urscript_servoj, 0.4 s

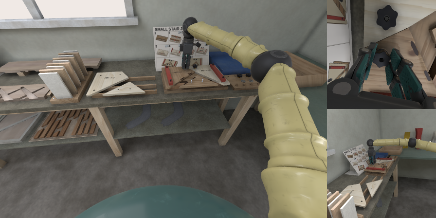R joints 100 24 84 55 98 94 127, 982 -192 75, 0 0 -100, -99 11 0, 30. Torso joints 405. Base. Head -2 45. Camera 132 -4 494, 71 -3 -71, -4 -100 0
servoj([1.7398, 0.4261, 1.4739, 0.9643, 1.7084, 1.6390, 2.2112])
rq_move(187)
set_torso([0.405])
set_base([0.000, 0.000, 0.0000])
set_head([-0.0406, 0.7839])

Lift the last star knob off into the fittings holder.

servoj([1.7347, 0.4262, 1.4841, 0.9622, 1.7014, 1.6437, 1.3782])
rq_move(210)
set_base([0.000, 0.000, -0.0002])
